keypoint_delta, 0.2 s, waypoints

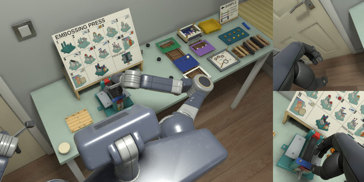R -91 941 685, -4 100 0, -47 -2 88, 23, tips 15 28 125, 24 66 126, 7 66 125, -10 40 66, -21 39 59. L -495 922 391, 0 100 0, 78 0 -63, 37, tips 15 -20 124, 24 -72 125, 6 -73 125, -10 -40 66, -21 -39 59. Base. Camera 1124, 0 81 59, 100 0 0

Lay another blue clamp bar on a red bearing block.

R499500499502500496498499504t500500500i500500500m500500500r500500500l501500499 L499500499497501503504501497t500500500i500500500m500500500r500500500l500500500 B501493500
